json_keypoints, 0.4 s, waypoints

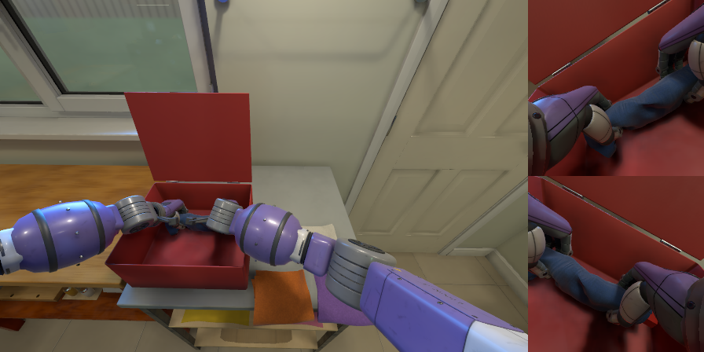R 478 136 874, 2 16 -99, 100 0 2, 25, tips 15 27 124, 21 66 125, 4 66 125, -13 67 122. L 477 270 873, 0 -8 -100, -100 1 0, 3, tips 16 -41 122, 21 -59 125, 4 -58 124, -12 -56 122. Base. Head 0 42. Camera 86 0 1442, 74 0 -67, 0 -100 0
{"right": {"points": [475.9, 116.6, 992.1, 455.8, 135.7, 873.3, 500.5, 135.4, 874.1], "thumb": [14.8, 26.6, 124.1], "index": [20.9, 66.5, 125.2], "middle": [4.1, 66.1, 125.1], "ring": [-12.8, 67.2, 121.6]}, "left": {"points": [476.9, 280.5, 992.1, 465.7, 270.6, 872.5, 488.3, 270.4, 872.5], "thumb": [15.9, -40.8, 122.2], "index": [21.0, -59.3, 124.7], "middle": [4.2, -57.7, 123.7], "ring": [-12.4, -56.2, 122.1]}, "base": [0.0, 0.0, 0.000], "head": [-0.001, 0.731]}

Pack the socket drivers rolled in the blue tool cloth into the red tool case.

{"right": {"points": [475.9, 116.5, 992.1, 450.7, 135.7, 873.1, 505.8, 135.4, 874.2], "thumb": [14.7, 20.1, 124.3], "index": [20.9, 71.6, 125.3], "middle": [4.1, 71.7, 125.1], "ring": [-12.8, 72.6, 121.5]}, "left": {"points": [476.8, 280.5, 992.1, 458.4, 270.7, 872.5, 495.4, 270.4, 872.6], "thumb": [14.8, -28.5, 123.7], "index": [21.1, -65.5, 124.9], "middle": [4.2, -65.8, 125.0], "ring": [-12.4, -64.5, 121.1]}, "base": [0.0, -0.2, 0.000]}
